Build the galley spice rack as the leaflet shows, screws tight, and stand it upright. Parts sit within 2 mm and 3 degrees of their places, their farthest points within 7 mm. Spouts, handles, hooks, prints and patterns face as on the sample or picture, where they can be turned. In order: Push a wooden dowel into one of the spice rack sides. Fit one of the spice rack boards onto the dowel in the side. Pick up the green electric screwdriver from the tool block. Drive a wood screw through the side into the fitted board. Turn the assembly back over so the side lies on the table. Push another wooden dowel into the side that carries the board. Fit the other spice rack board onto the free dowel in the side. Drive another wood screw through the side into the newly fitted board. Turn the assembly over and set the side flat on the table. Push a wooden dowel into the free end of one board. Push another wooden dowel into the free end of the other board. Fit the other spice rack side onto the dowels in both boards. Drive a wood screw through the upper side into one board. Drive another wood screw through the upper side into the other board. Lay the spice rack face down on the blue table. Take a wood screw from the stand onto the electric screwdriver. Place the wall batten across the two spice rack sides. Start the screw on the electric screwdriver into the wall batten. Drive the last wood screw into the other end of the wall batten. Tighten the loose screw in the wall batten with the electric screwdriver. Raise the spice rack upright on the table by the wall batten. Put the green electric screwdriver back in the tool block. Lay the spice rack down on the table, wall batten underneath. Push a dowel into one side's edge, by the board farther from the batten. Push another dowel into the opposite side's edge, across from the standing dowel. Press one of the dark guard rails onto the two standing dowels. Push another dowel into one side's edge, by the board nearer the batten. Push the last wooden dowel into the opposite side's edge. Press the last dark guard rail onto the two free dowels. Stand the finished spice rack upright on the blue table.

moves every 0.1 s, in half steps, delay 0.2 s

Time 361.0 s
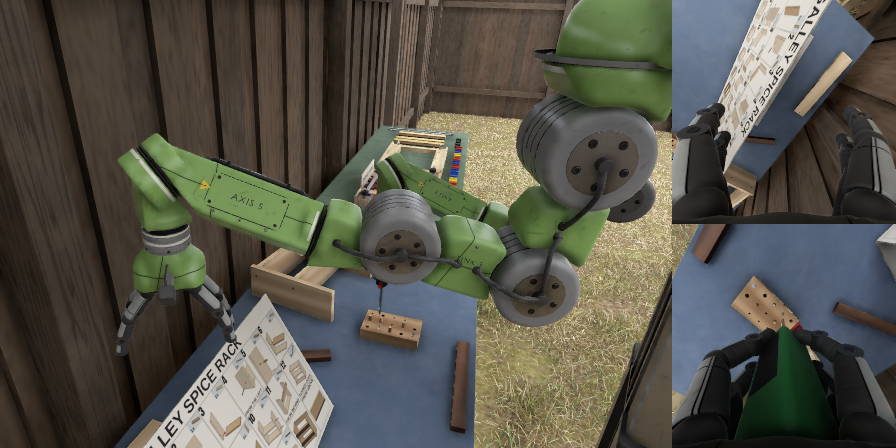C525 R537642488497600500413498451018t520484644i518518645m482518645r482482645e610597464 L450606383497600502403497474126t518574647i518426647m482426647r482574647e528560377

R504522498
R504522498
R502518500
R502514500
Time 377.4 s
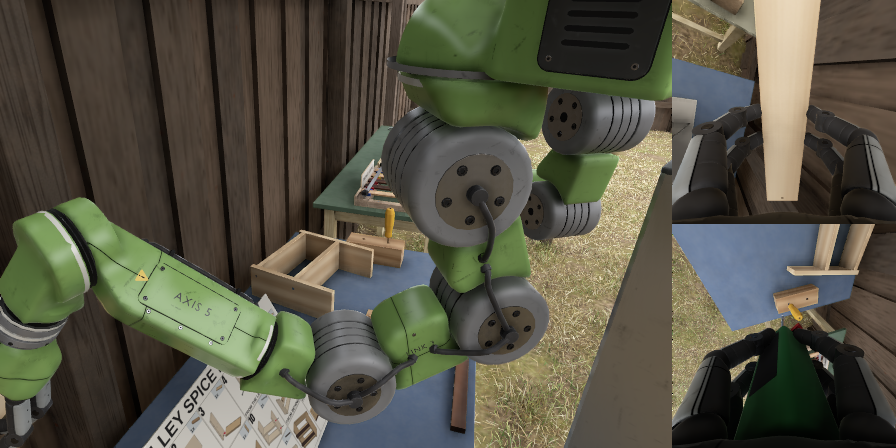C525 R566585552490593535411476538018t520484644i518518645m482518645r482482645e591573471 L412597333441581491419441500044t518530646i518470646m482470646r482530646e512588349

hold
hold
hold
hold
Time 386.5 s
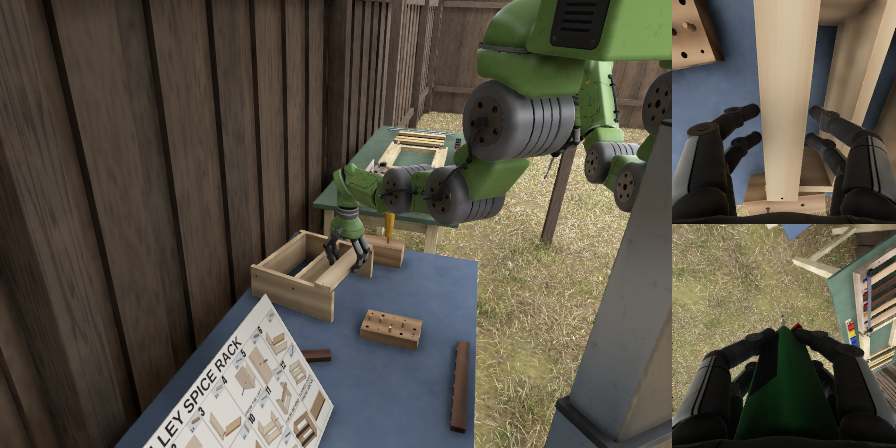C525 R673585586504593537431476568018t520484644i518518645m482518645r482482645e666573501 L515664537500600500411500546057t518537646i518463647m482464647r482536646e546580469

L500460496
L500440496
L500432494500500500500
L500432496
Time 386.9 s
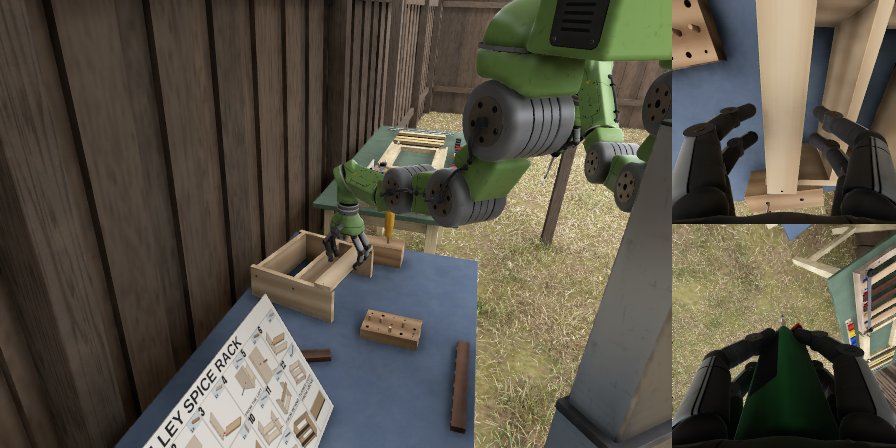C525 R673585586504593537431476568018t520484644i518518645m482518645r482482645e666573501 L515660537500600500411500546063t518540646i518461647m482460646r482540646e546579468

L500440496502500500500
L500452498
L500466496
L500480498500500500500
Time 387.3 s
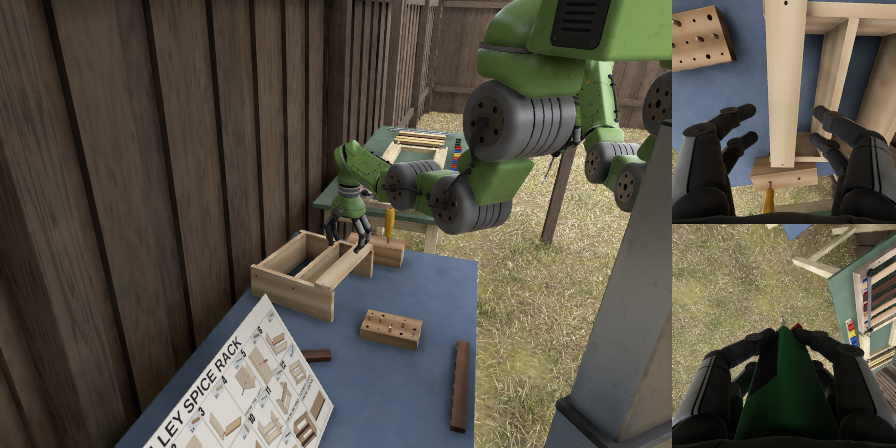C525 R673585586504593537431476568018t520484644i518518645m482518645r482482645e666573501 L515646537499600501411499546063t518540646i518461647m482460646r482540646e547576465

hold
hold
hold
B501499501
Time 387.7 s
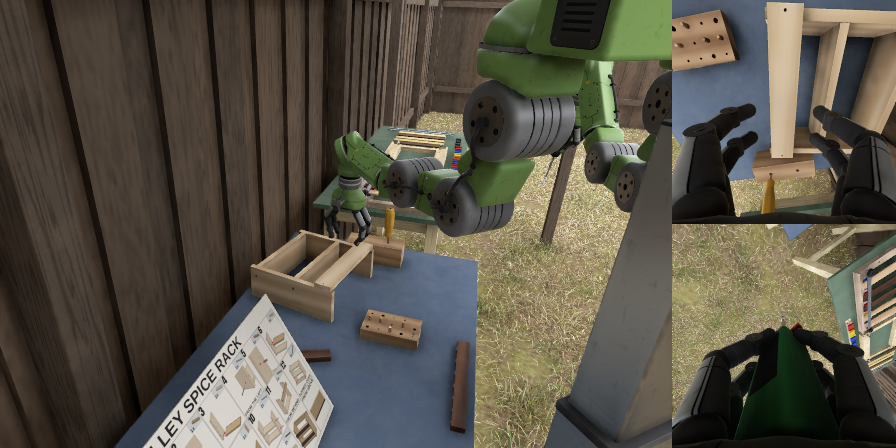C525 R673585586504593537431476568018t520484644i518518645m482518645r482482645e666573501 L515642537499600501411499546063t518540646i518461647m482460646r482540646e547574465

B506496508
B516489522
B528482538
B538476551
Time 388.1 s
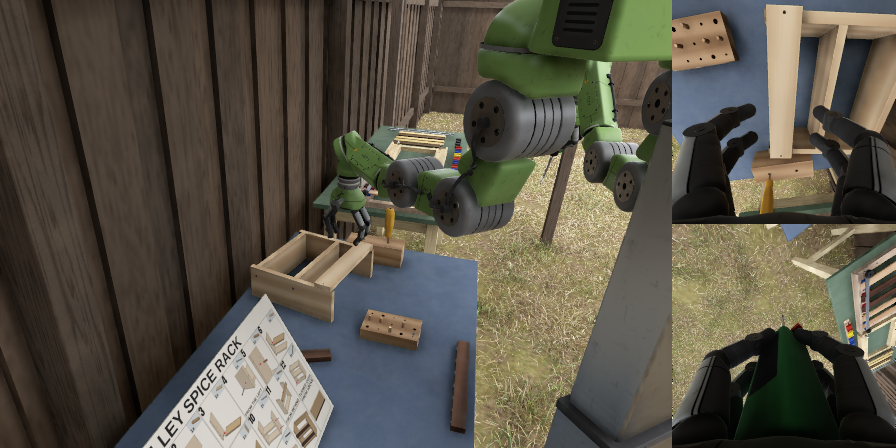C525 R671584588503593537430475567018t520484644i518518645m482518645r482482645e665573502 L514641536499600502411499545063t518540646i518461647m482460646r482540646e547574465

B545472559
B547471561
B544473558
B537477551
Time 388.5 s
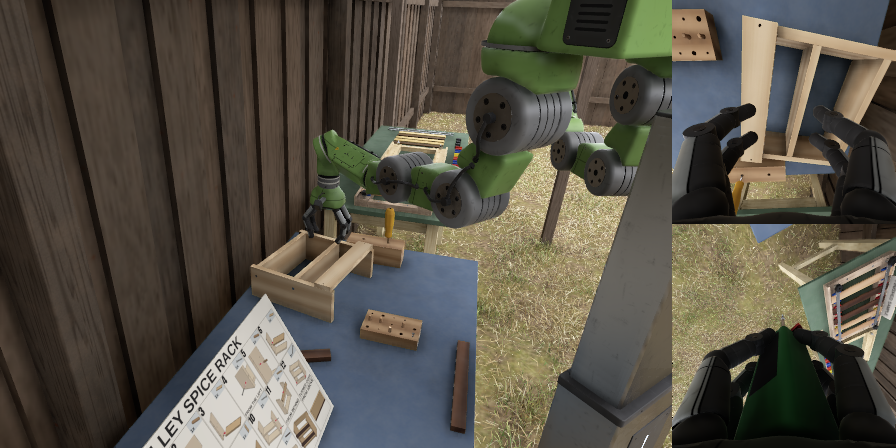C525 R650584609498593537422476557018t520484644i518518645m482518645r482482645e655573525 L501642537499600501406499533063t518540646i518461647m482460646r482540646e543574472

B528482539
B516489523
hold
hold
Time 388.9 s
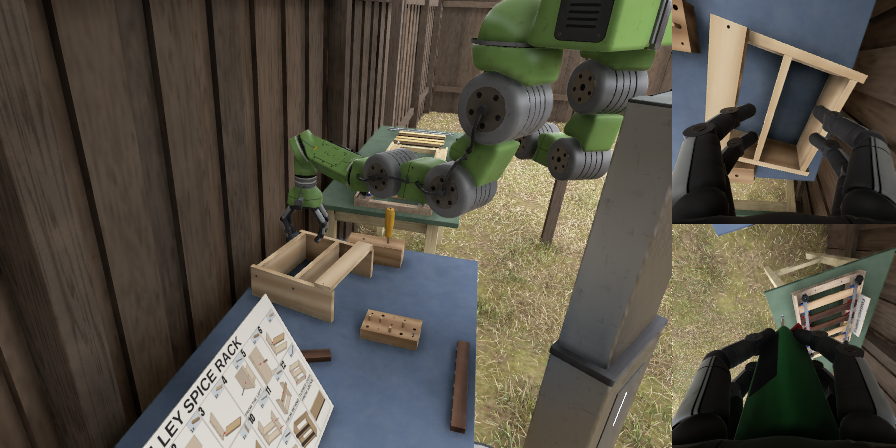C525 R620585632493593536414476544018t520484644i518518645m482518645r482482645e640573546 L485642538499600501402499517063t518540646i518461647m482460646r482540646e537575477

hold
hold
hold
hold
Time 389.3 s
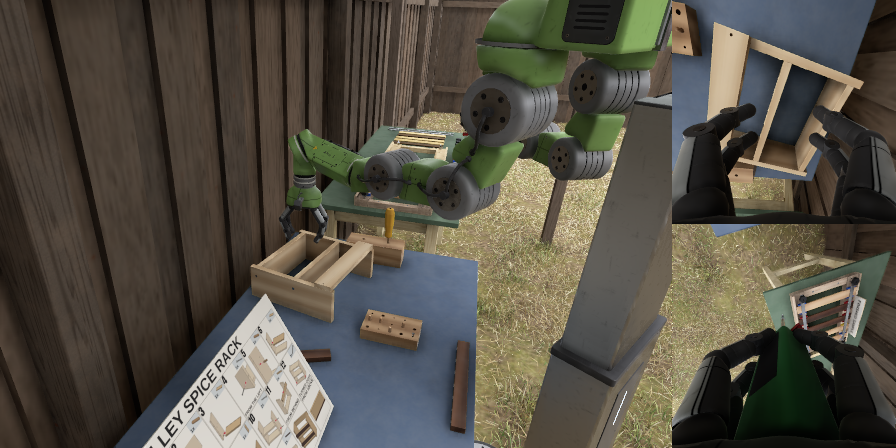C525 R621584630492593536414475544018t520484644i518518645m482518645r482482645e639573548 L485641536499600501401499517063t518540646i518461647m482460646r482540646e537575477

hold
hold
Ri500458472m500459476
hold
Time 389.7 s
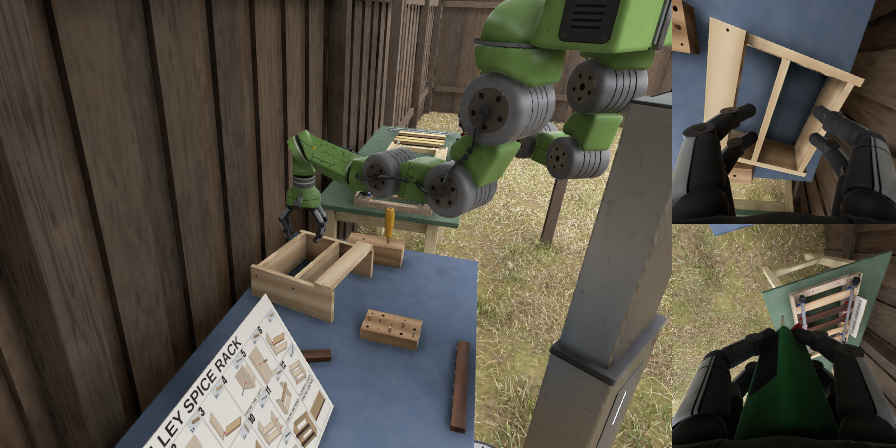C525 R620585632492593536413476544018t520484644i518518645m482518645r482482645e639573549 L484642537499600501401499517063t518540646i518461647m482460646r482540646e537574478

Lt500498500i500502500m500502500r500498500
L514502501499498508500t500493500i500507500m500507500r500493500
L530506504495498516500t500492500i500508500m500508500r500492500
L555510506492496527500t500492499i500512498m500512498r500488498
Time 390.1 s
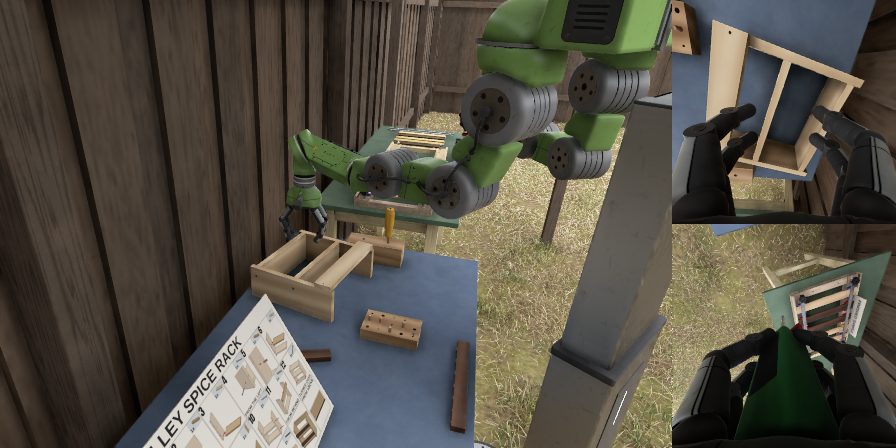C525 R620585631492593536414476544018t520484644i518518645m482518646r482482645e639573548 L485642537498600501401498517062t518539646i518461647m482461647r482539646e537574478

L573512504491494537500t500499500i500501500m500501500r500499500
L592516501494494547500t500496500i500504500m500503500r500497500
L602518496494496555500t500490498i500514497m500514497r500486497
L608520490496498558500t500500501i500500501m500500501r500500501
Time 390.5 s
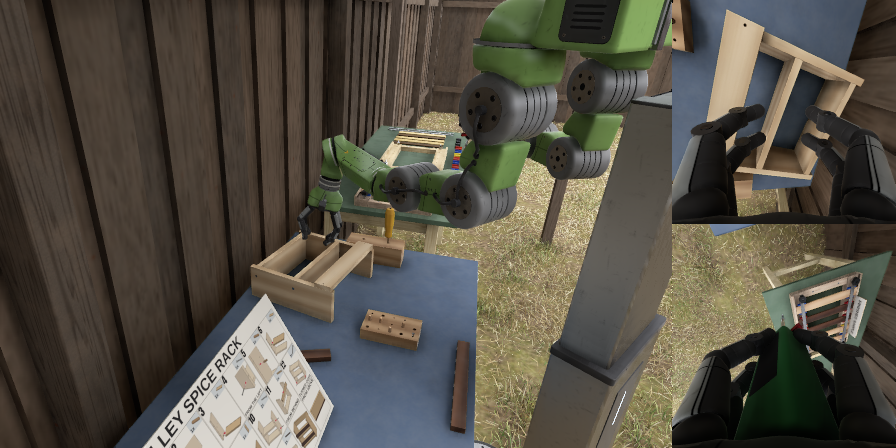C525 R620585632492593536413476544018t520484644i518518645m482518646r482482645e639573549 L496644538476597495404477514046t518532646i518470646m482469646r482530646e549581475

L605522486503500560500t500499500i500502500m500502500r500498500
L599530480507504562500t500503502i500495502m500495502r500505502
L588538475511510563500
L570546473515518563500
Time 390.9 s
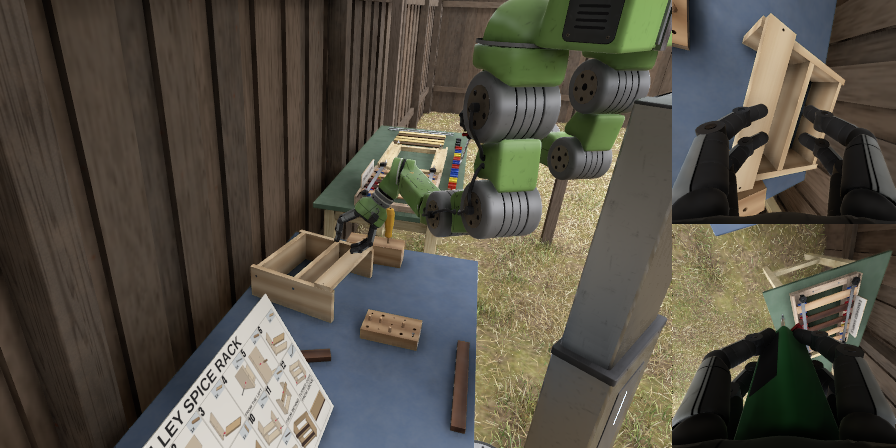C525 R621585632492593536414476544018t520484644i518518645m482518646r482482645e639573549 L518648537438578495422439513038t518528646i518474646m482473646r482527646e568591465

L552554474519522563500i500499500
L536558473521528559500
L524556472522532552500
L514546471519534545500
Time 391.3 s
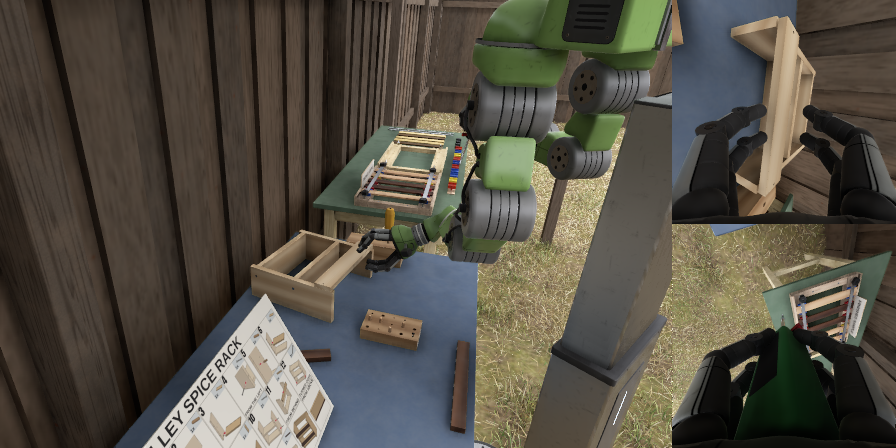C525 R620585632492593536414476544018t520484644i518518645m482518646r482482645e639573549 L531657532410542512459410511040t518528647i518472647m482472647r482528647e577600454

L508534471517534539500
L504522478514530531500
L501512486512524525500
L492506497507516515500
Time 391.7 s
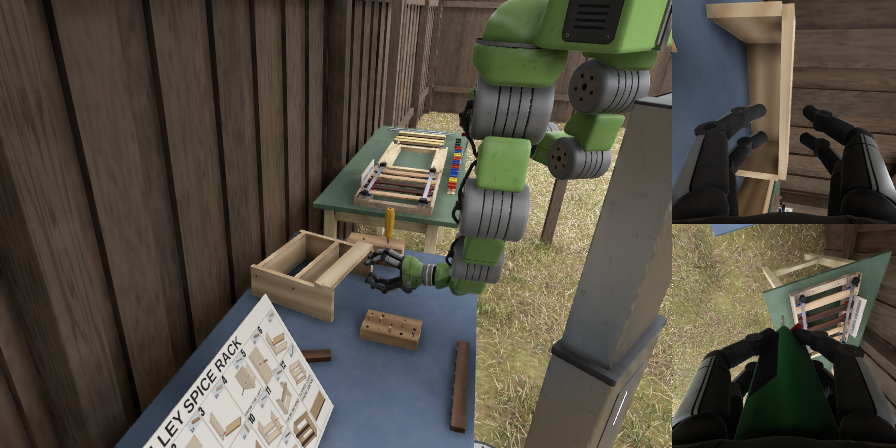C525 R620585632492593536414476544018t520484644i518518645m482518646r482482645e639573549 L533664528407513534488401505040t518528647i518472647m482472647r482528647e579607448

L480500506
L482500505
L492498501
hold
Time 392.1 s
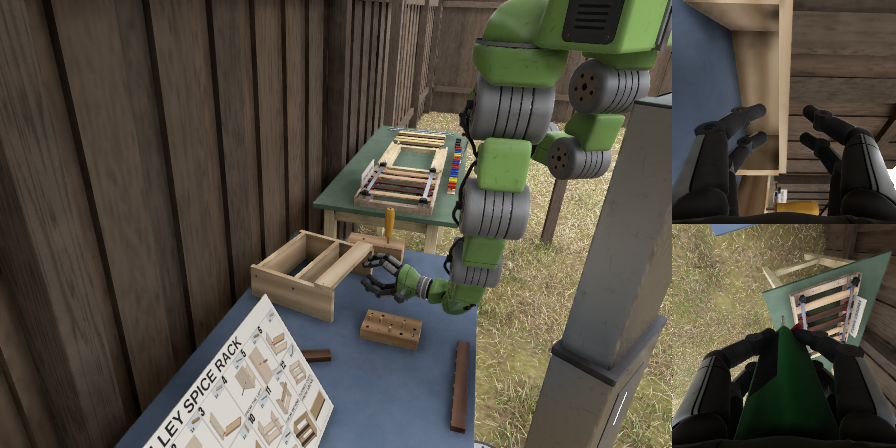C525 R620585632492593536414476544018t520484644i518518645m482518646r482482645e639573549 L531666528411500546501400500040t518528647i518472647m482472647r482528647e578609447

hold
L488498503t500498500i500502500m500502500r500498500
L477500510t500496499i500504499m500505499r500496499
L465500515t500491497i500511497m500511497r500489497
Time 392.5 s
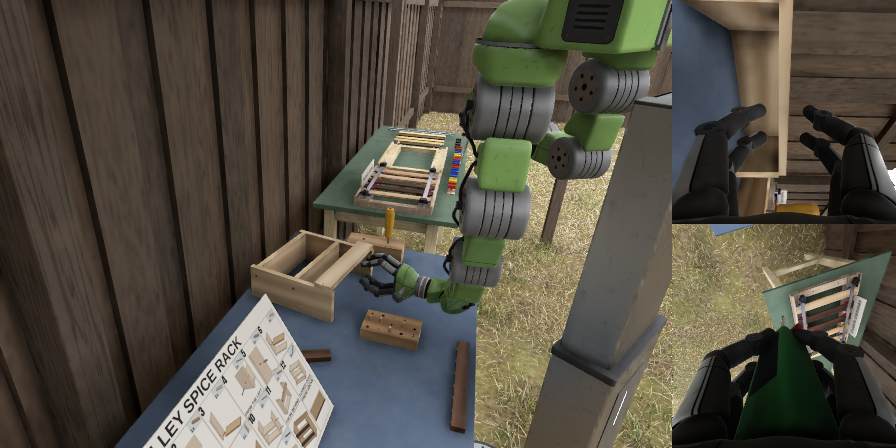C525 R620585632492593536414476544018t520484644i518518645m482518646r482482645e639573549 L531666528411500546500400500040t518528647i518472647m482472647r482528647e578609448

L459500517t500499500i500501500m500501500r500499500
L457498517i500498501r500502501
L463498515
L471498512m500497501
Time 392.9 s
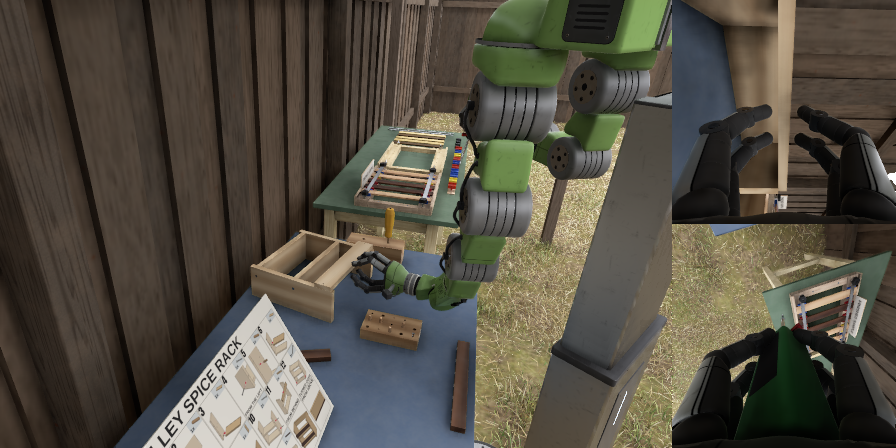C525 R620585632492593536414476544018t520484644i518518645m482518646r482482645e639573549 L523666532411500546500400500029t518523646i518478645m482478646r482522645e577609451

L479498508t500501500
L488498503m500499500
hold
hold
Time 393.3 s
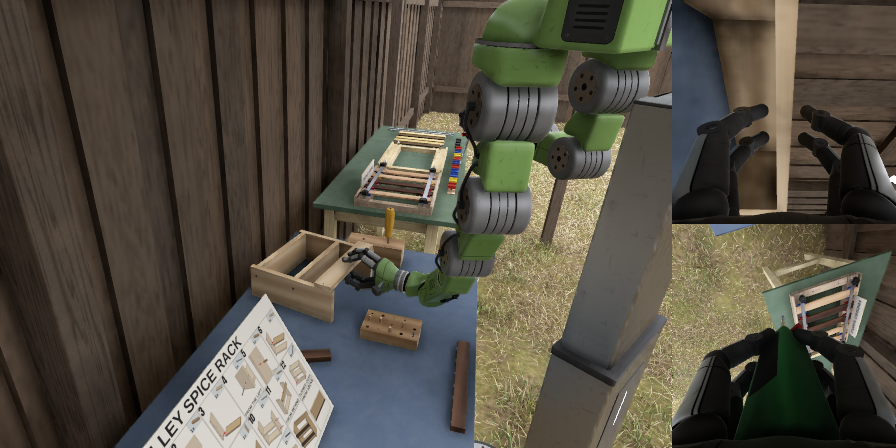C525 R620585632492593536414476544018t520484644i518518645m482518646r482482645e639573549 L518666535411500546500400500035t518526647i518474647m482474647r482525647e575609454

hold
L502500498502500498500t500494500i500505500m500505500r500495500
hold
Li500505500m500505500r500495500
Lt500494500i500505500m500505500r500495500
Lt500495500i500505500m500505500r500495500
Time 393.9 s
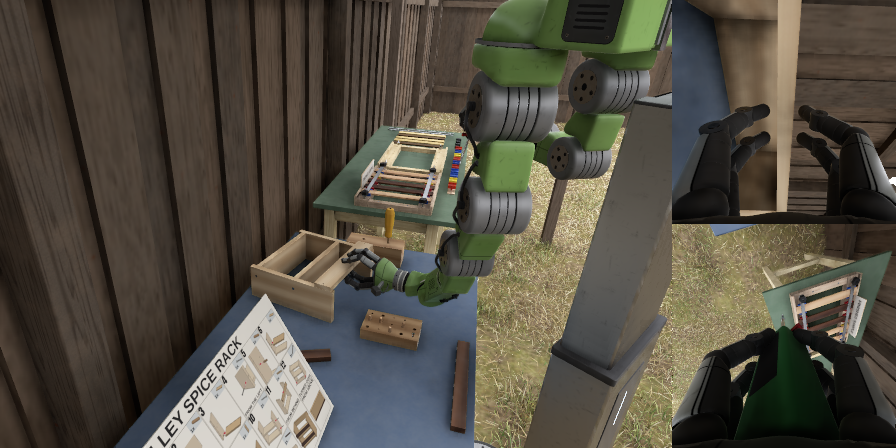C525 R620585632492593536414476544018t520484644i518518645m482518646r482482645e639573549 L517666535411500546500400500031t518523647i518476647m482476647r482524647e575609455

Lt500495500i500505500m500505500r500495500
Lt500494500i500505500m500505500r500495500
Lt500495500i500505500m500505500r500495500
Lt500500499i500505500m500505500r500495500
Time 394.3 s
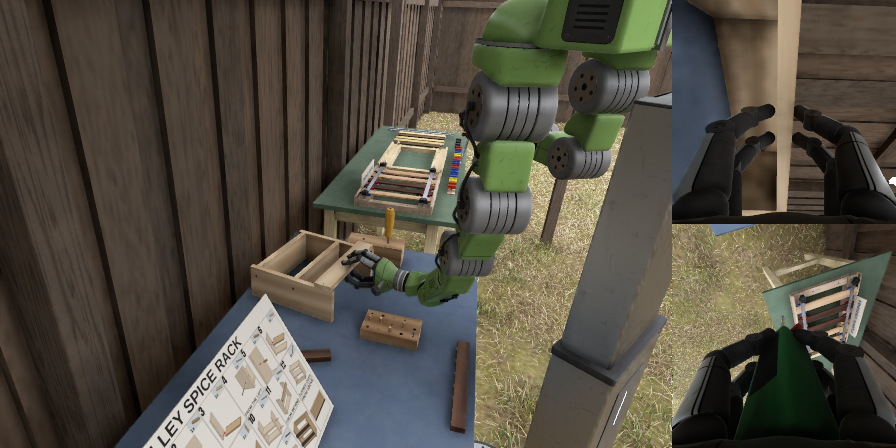C525 R620585632492593536414476544018t520484644i518518645m482518646r482482645e639573549 L517666535411500546499400500017t518516647i518483647m482482647r482517647e575609455

Li500502500m500505500r500498500
Lt500485494i500518492m500518492r500482492
Lt500472486i500534479m500534479r500465479
Lt500464478i500544466m500544466r500454465
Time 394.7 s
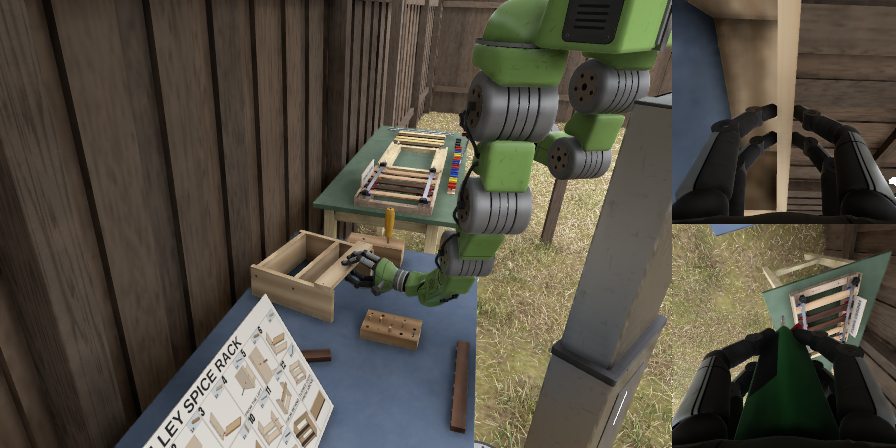C525 R620585632492593536414476544018t520484644i518518645m482518646r482482645e639573549 L517666535411500546500400500013t518515647i518486647m482486647r482515647e575609455

hold
Lr500456467
Li500543468r500457468
Lt500467479
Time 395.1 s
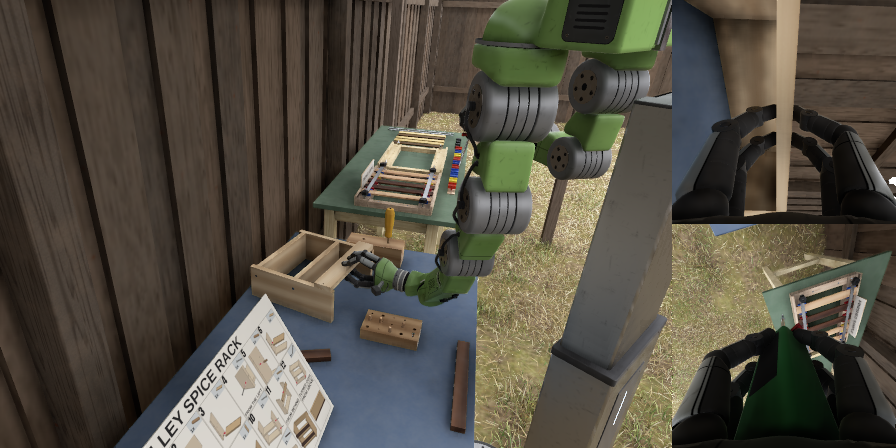C525 R620585632492593536414476544018t520484644i518518645m482518646r482482645e639573549 L517666535411500546500400500008t518512646i518488646m482488646r482512646e575609455

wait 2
L500482498
L500462498504500500500
L500446502518500497500
L502442502531498490500
L505440508543498485500
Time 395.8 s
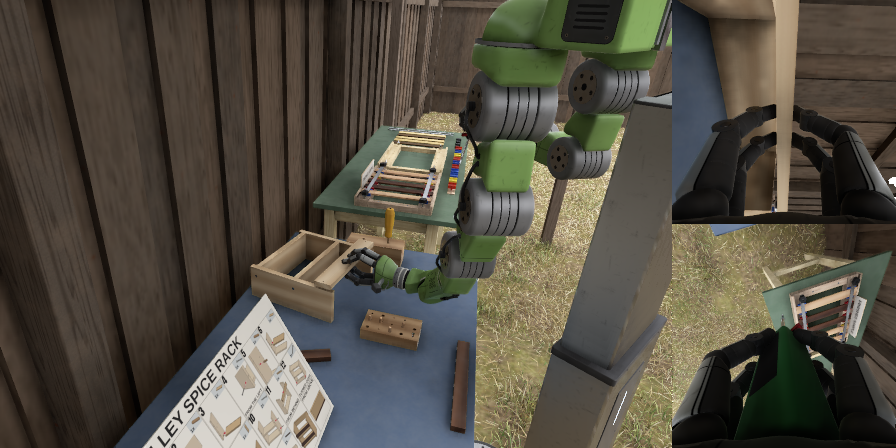C525 R620585632492593536414476544018t520484644i518518645m482518646r482482645e639573549 L517662536411500546499400499008t518512646i518488646m482488646r482512646e575608451

L505442514549498484500
L505452514553498482500
L503462512555498480500
L500476506554500478500
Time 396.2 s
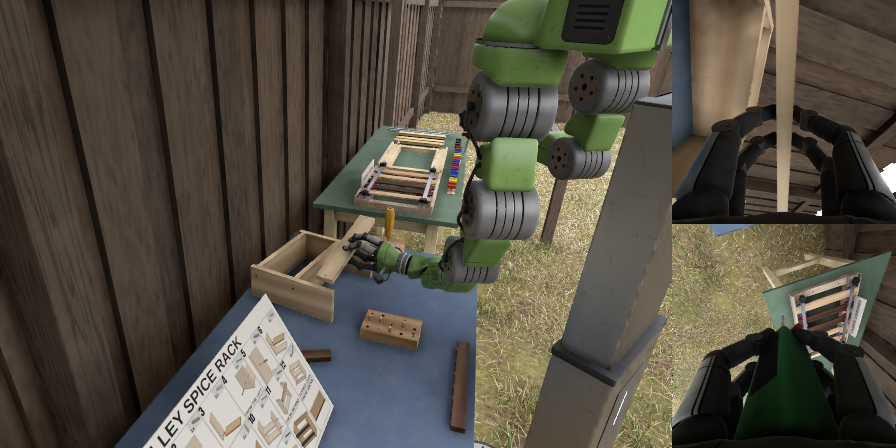C525 R620585631492593536414476544018t520484644i518518645m482518646r482482645e639573549 L518652537411497545491403476008t518512646i518488646m482488646r482512646e575608447

L500484502552500478500
L498492496552500478500
L497496492552500478500
L495498492554502478500
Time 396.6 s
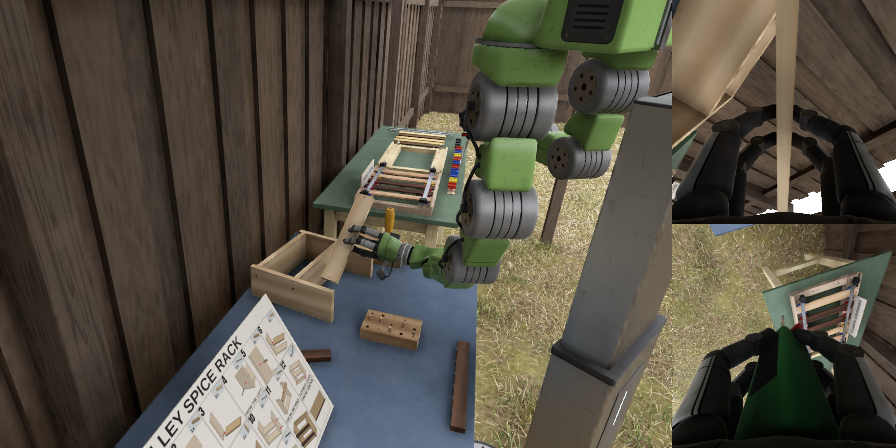C525 R620585632492593536414476544018t520484644i518518645m482518646r482482645e639573549 L518645540409494542478422441008t518512646i518488646m482488646r482512646e575608447

L495498492554504478500
L495498490552504476500
L495500488552502476500
L495496488552502478500
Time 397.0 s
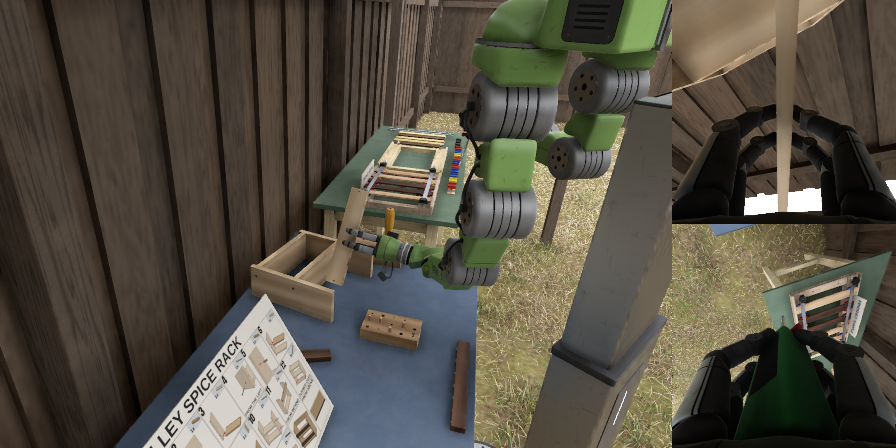C525 R620585632492593536414476544018t520484644i518518645m482518646r482482645e639573549 L518645539409493540465460415008t518512646i518488646m482488646r482512646e575609447

L495496488552504478500
L495498486552504476500
L495498486552504476500
L497498486552504478500
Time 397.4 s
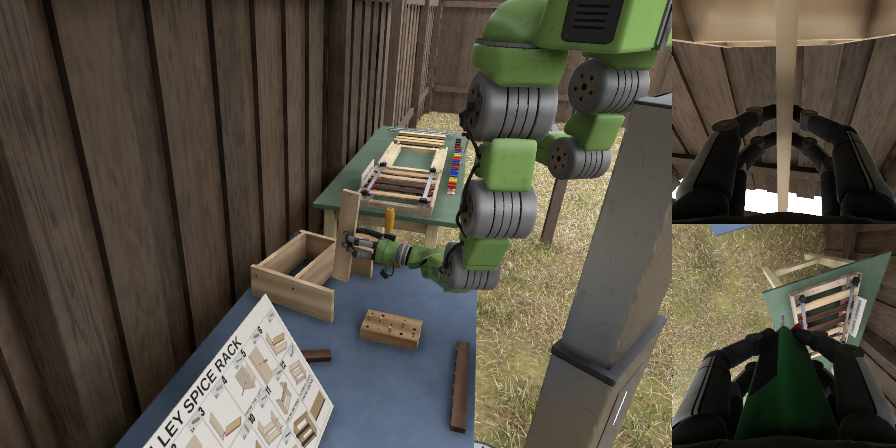C525 R620585632492593536414476544018t520484644i518518645m482518646r482482645e639573549 L517644537409494540460501408008t518512646i518488646m482488646r482512646e575610445

L497496486554504478500
L495498486552504476500
L495498486552504476500
L497498488552504476500
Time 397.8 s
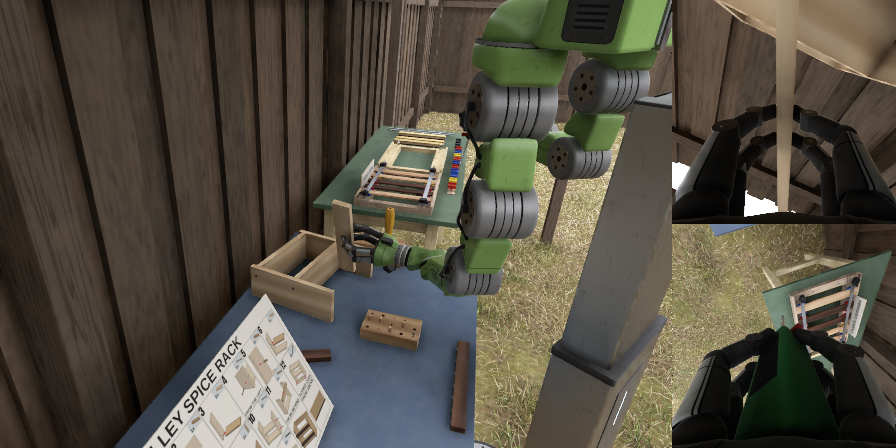C525 R620585632492593536414476544018t520484644i518518645m482518646r482482645e639573549 L516644535409494540460537416008t518512646i518488646m482488646r482512646e575611441

L499502488552504474500
L501508492552506474500
L504516496550506474500
L504526502546506474500
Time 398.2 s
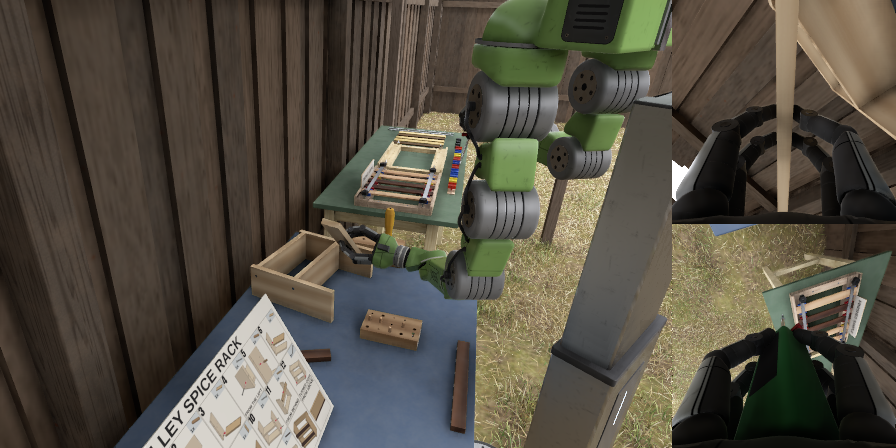C525 R620585632492593536414476544018t520484644i518518645m482518646r482482645e639573549 L515644533409495541468572438008t518512646i518488646m482488646r482512646e575612438

L506532504544504475500
L506536506540504477500
L506538506535504479500
L506536506531504482500
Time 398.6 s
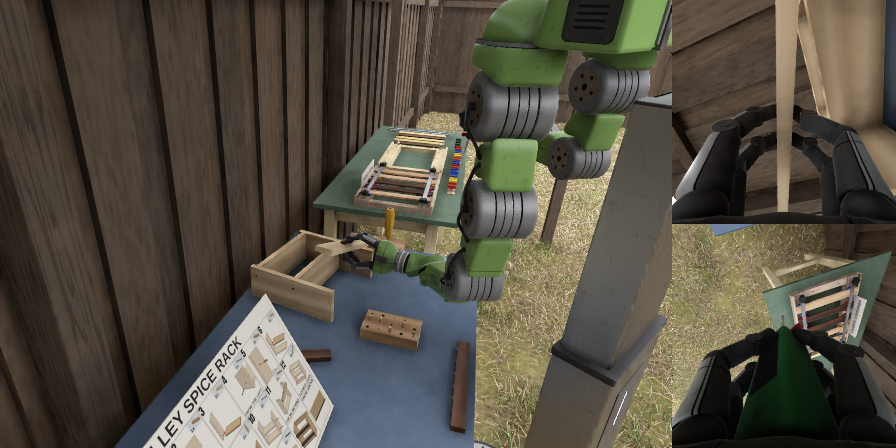C525 R620585632492593536414476544018t520484644i518518645m482518646r482482645e639573549 L516649533410498543483593469008t518512646i518488646m482488646r482512646e575613439

L504532502527502484500t500468480i500544467
L502532500517502489500
L502530498510502493500
L500526496
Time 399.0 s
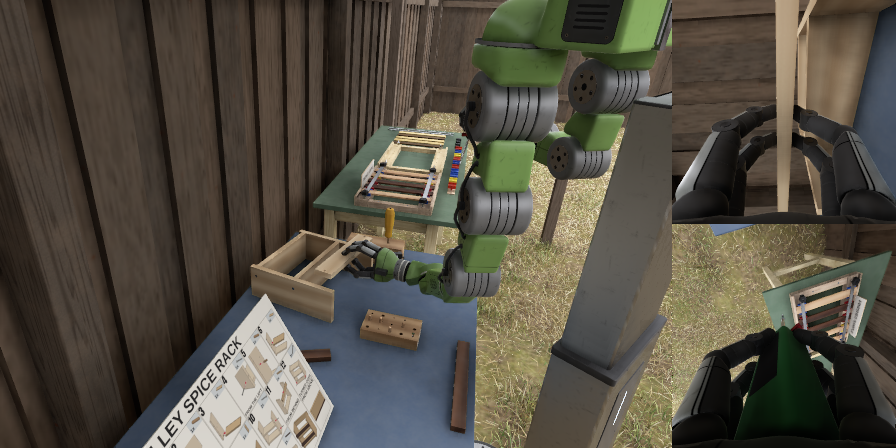C525 R620585632492593536414476544018t520484644i518518645m482518646r482482645e639573549 L517658535411500545498600496008t518512646i518488646m482488646r482512646e575613444

L500520496
L500510498
hold
hold
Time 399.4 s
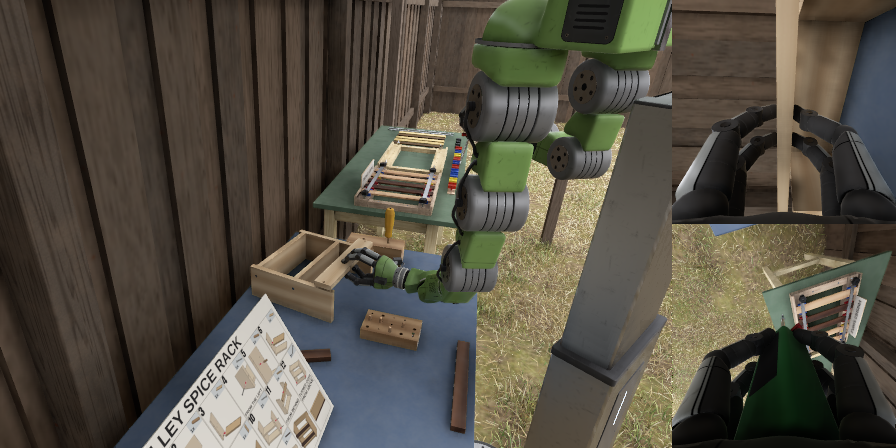C525 R620585632492593536414476544018t520484644i518518645m482518646r482482645e639573549 L517664535411500546500600500008t518512646i518488646m482488646r482512646e575613448

L500498496
hold
hold
L500500498
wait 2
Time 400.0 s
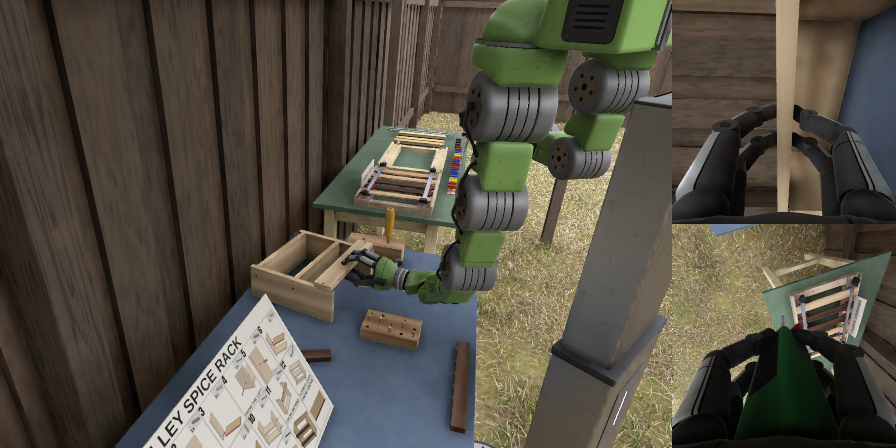C525 R620585632492593536414476544018t520484644i518518645m482518646r482482645e639573549 L517665535411501546501600500008t518512646i518488646m482488646r482512646e575613448

L500498496502500500500
hold
hold
R489500489502496500500
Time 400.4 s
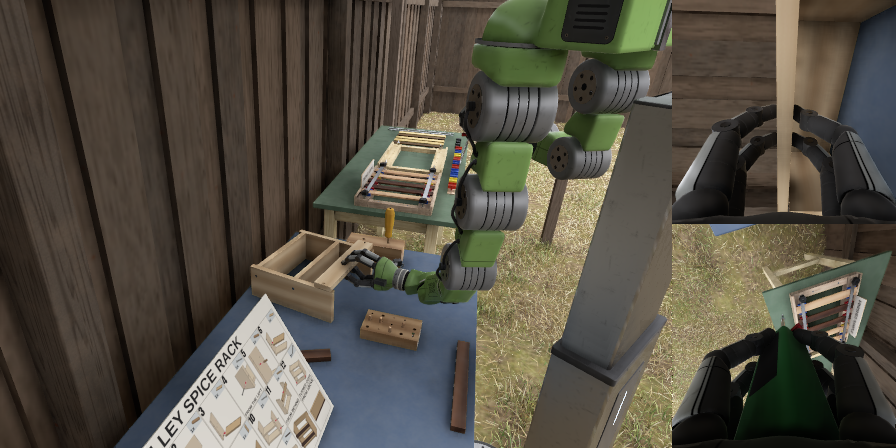C525 R620585632492593536414476544018t520484644i518518645m482518646r482482645e639573549 L517665535411501546501600500008t518512646i518488646m482488646r482512646e575613449

R479504482504492500500
R468508472504490498500
R459510467506488498500
R449512460506484498500
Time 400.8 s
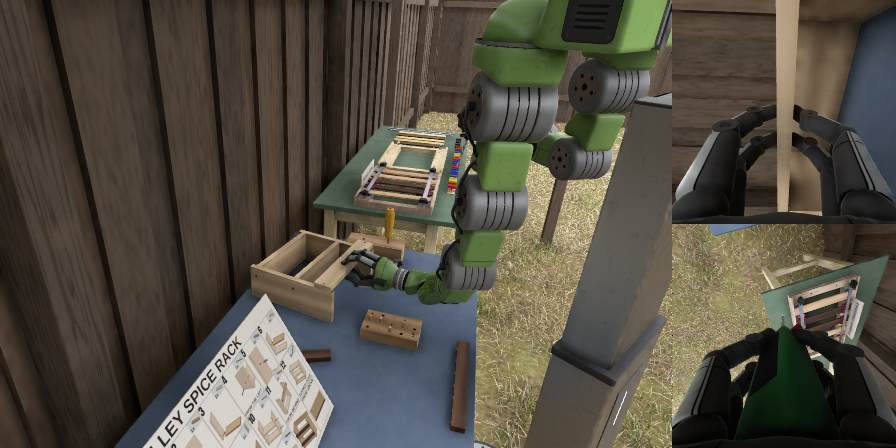C525 R618586630491593537412475541018t520484644i518518645m482518646r482482645e638574547 L517665535411500546501600500008t518512646i518488646m482488646r482512646e575613449

R440514454506480498500
R434516447506478496500
R425518440506474496500
R416518430506472496500
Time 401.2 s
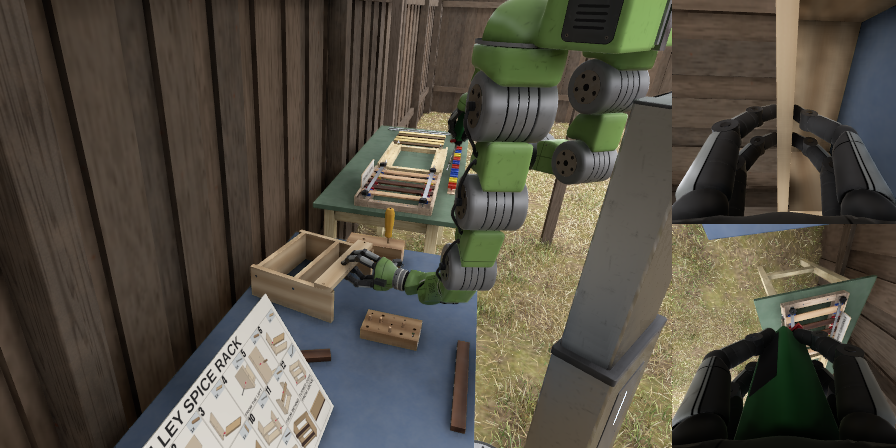C525 R608589623489591540408476530018t520484644i518518645m482518646r482482645e635579541 L517665535411500546501600500008t518512646i518488646m482488646r482512646e575613449

R410518423504470496500
R409516415502468496500
R409514413500468494500
R409512413500468494500 L500498498
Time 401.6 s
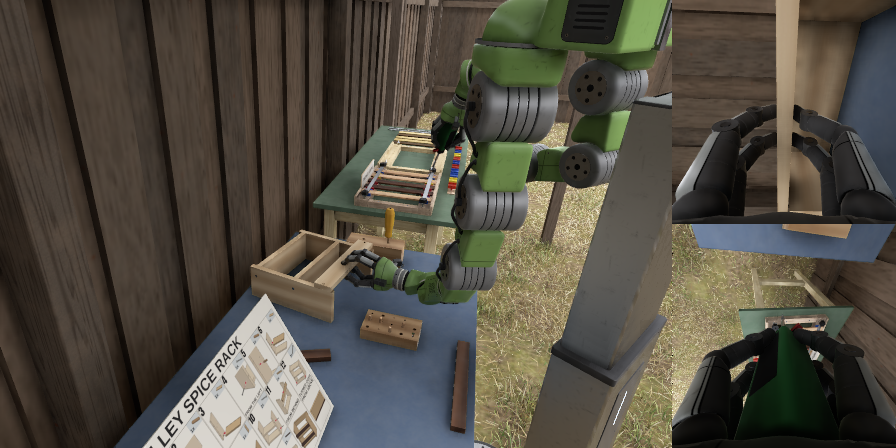C525 R590593610484590541403478510018t520484644i518518645m482518646r482482645e631585532 L517665535411500546501600500008t518512646i518488646m482488646r482512646e575613449

R409512413498468494500
R411512409498468494500e476498472
R413512408498468494500e476496472
R415512408496468494500e472496476
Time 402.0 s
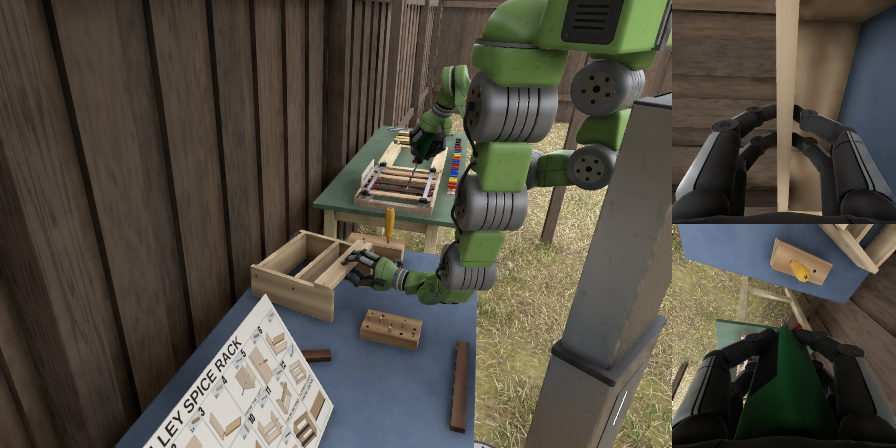C525 R570597592479591536402483487018t520484644i518518645m482518646r482482645e626586524 L517665535411500546501600500008t518512646i518488646m482488646r482512646e575613449

R417512406496468494500e466494481 Lt500468481m500543466
R417512406496468494500e466490481
R417512406496468494500
R419510406493468492500
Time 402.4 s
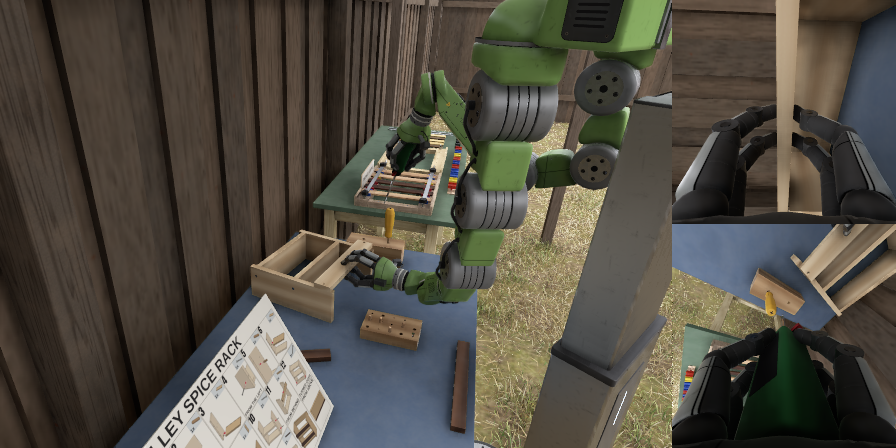C525 R554600575477592530406487468018t520484644i518518645m482518646r482482645e620585519 L517665535411500546501600500008t518512646i518488646m482488646r482512646e575612449

R421510406493468490500
R420510404493468490500
R420510404493470490500
R422510402493468490500
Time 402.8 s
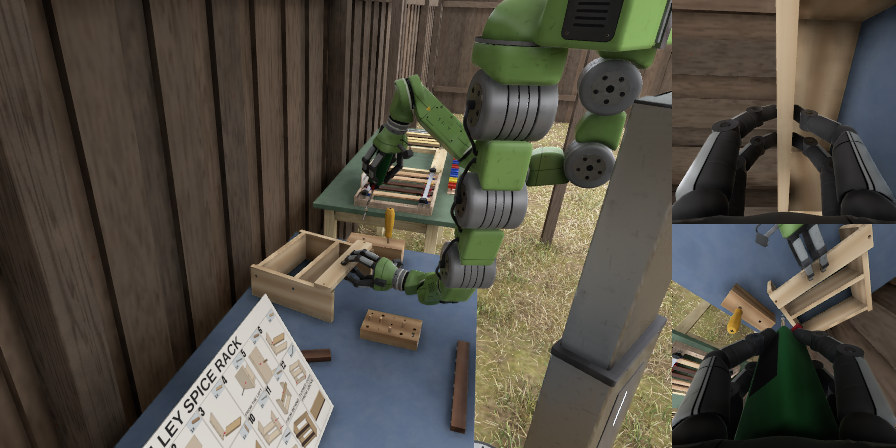C525 R534604552477595521417492445018t520484644i518518645m482518646r482482645e611582515 L517665535411500546501600500008t518512646i518488646m482488646r482512646e575612450

R424512402493466490500
R426514403493466488500
R429514405493468488500
R437516413493468488500
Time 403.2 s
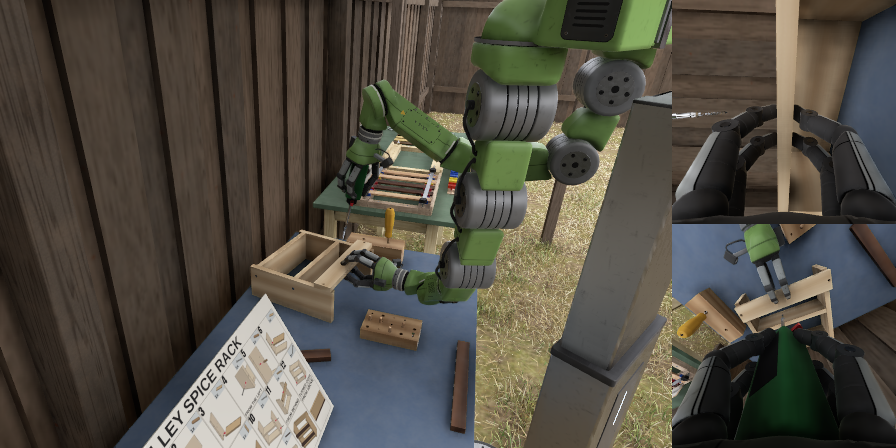C525 R519607534481597513429495430018t520484644i518518645m482518646r482482645e598577510 L517665535411500546501600500008t518512646i518488646m482488646r482512646e575612449

R448518426493468488500
R460522443493470488500
R471524458493472488500
R486524477493480492500
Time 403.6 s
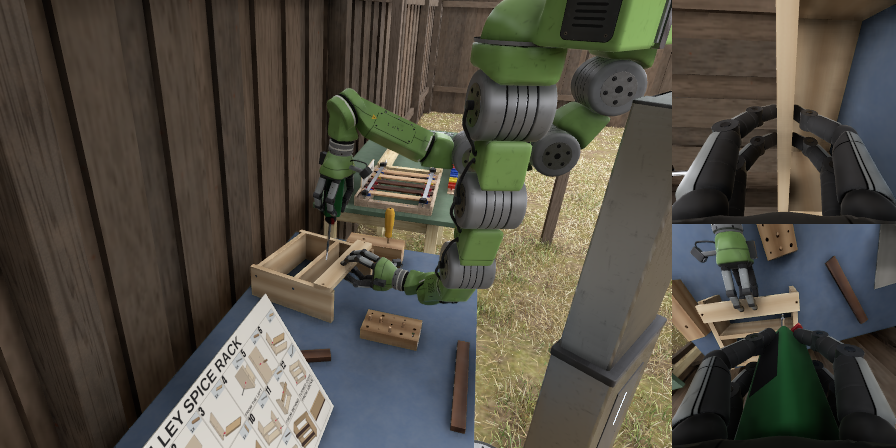C525 R503612513490599504450498413018t520484644i518518645m482518646r482482645e584569505 L517665535411500546501600501008t518512646i518488646m482488646r482512646e575612449

R498520494496488496500
R502510502
hold
R504494502
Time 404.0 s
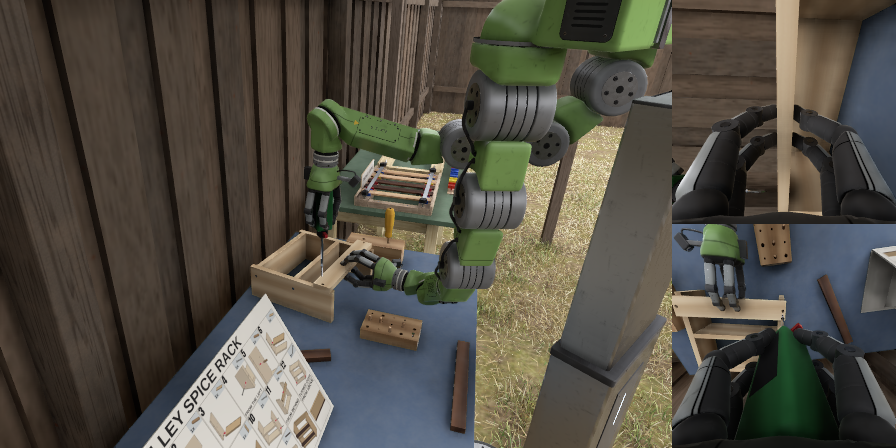C525 R499617506497600499463498407018t520484644i518518645m482518646r482482645e578564503 L517665535411500546501600501008t518512646i518488646m482488646r482512646e575612449

hold
hold
L502498500498500500500
L502498502496502500500
